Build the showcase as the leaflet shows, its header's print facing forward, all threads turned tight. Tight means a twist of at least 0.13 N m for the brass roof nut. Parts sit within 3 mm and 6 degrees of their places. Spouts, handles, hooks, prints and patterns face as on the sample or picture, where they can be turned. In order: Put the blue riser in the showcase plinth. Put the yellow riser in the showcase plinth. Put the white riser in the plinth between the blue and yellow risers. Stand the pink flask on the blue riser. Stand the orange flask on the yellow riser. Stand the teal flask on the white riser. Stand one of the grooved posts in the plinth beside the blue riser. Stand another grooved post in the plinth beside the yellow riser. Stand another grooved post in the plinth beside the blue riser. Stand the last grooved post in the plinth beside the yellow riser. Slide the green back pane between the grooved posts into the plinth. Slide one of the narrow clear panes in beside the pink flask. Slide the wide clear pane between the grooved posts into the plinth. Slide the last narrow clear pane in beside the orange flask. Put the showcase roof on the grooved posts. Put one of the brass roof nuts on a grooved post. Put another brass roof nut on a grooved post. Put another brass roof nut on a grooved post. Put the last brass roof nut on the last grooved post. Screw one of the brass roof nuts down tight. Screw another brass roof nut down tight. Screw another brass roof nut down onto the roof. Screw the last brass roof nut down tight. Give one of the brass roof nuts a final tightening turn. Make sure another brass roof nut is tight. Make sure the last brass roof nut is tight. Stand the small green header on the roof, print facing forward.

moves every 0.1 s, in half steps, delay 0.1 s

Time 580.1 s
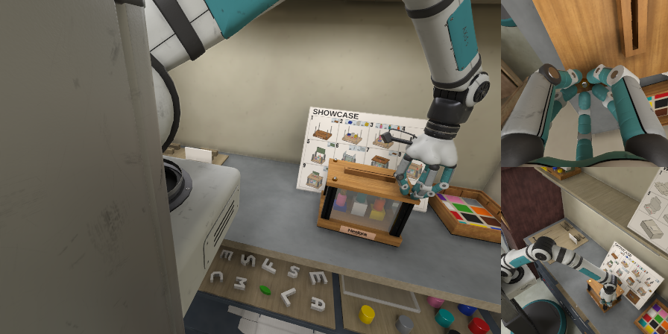C527 R605577374500600500600500508021t500481647i518494647m511515647r489515646l482495647e526461338

R497498498500396500500
R498498499501396498500
R498498499501396498500
R497498498500396500500
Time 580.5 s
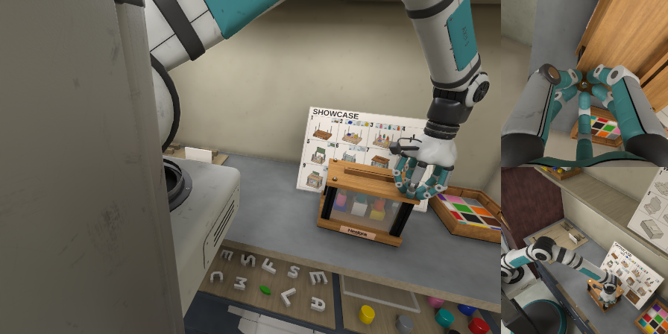C527 R605577374500600500565500576021t500481647i518494647m511515647r489515646l482495647e526461338

R498496499500396500500
R497498500500396500500
R496498499500394500500
R497498498500394500500
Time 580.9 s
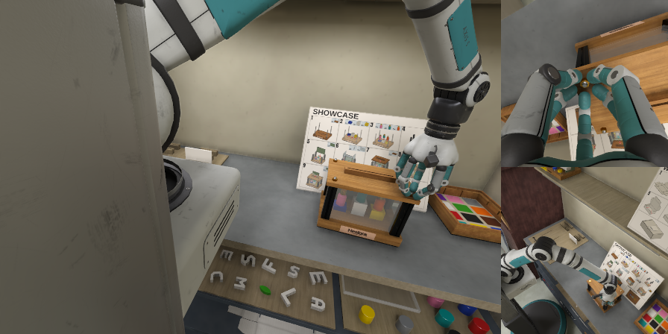C527 R605577374500600500493500600021t500481647i518494647m511515647r489515646l482495647e526461338

R497496498501396498500
R498498499501396498500
R498498499500396500500
R498498499498396499500
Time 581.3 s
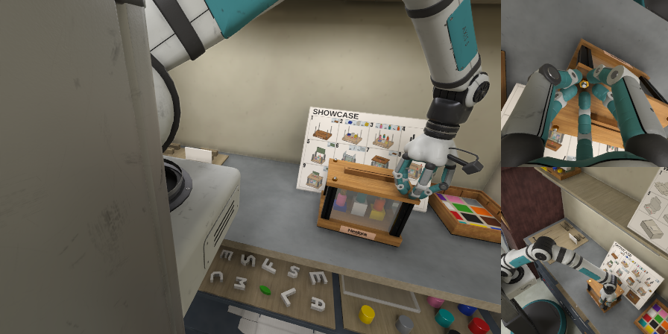C527 R605577374500600501424500565021t500481647i518494647m511515647r489515646l482495647e526461338

R497498498500396500500
R497496498500396500500
R497496498501422498500
R496498499501464498500
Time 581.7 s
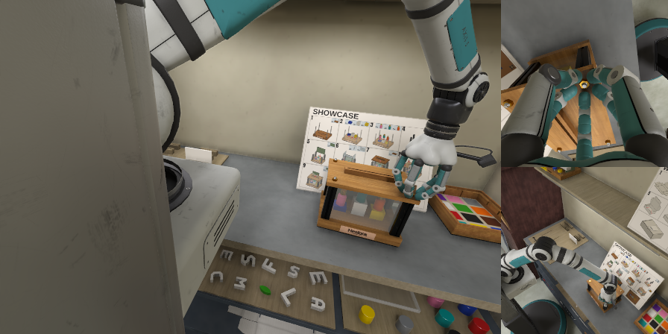C527 R605577374500600500400500492021t500481647i518494647m511515647r489515646l482495647e526461338

hold
hold
R498502499500504500500t500502500i498500500m499498500r501499500l502500500
R498506499500508500500t500505500i495501500m497496500r502496500l505501500
